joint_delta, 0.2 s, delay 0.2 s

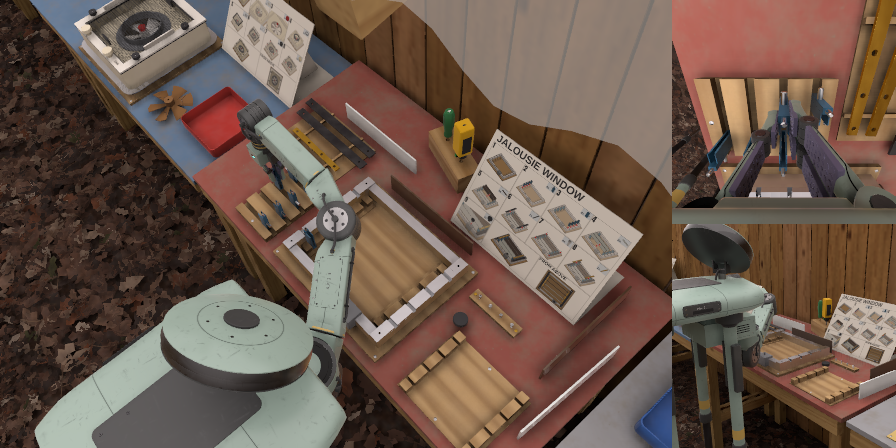R joints -32 107 -89 57 -76 100 1, 524 567 89, 0 0 -100, 100 0 0, 11. Torso joints 586. Base. Camera 117 -482 1520, 25 47 -85, 77 -63 -12

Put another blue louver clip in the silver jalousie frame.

R556558541523537555488489
